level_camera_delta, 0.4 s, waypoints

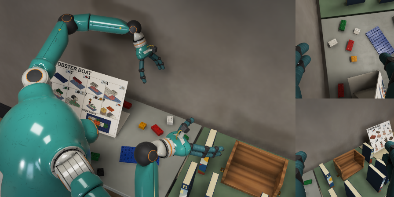R 238 903 804, 82 21 53, 53 4 -85, 126, tips 0 -75 146, 12 74 147, -12 74 147. L 90 1115 1381, 43 84 -33, -60 -1 -80, 119, tips 0 69 146, 12 -67 147, -12 -67 147. Base. Camera 1439, 4 68 73, 100 -6 0

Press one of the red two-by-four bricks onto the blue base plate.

R500500500 L496550515501498505472t500488500i500518500m500518500 B500500500
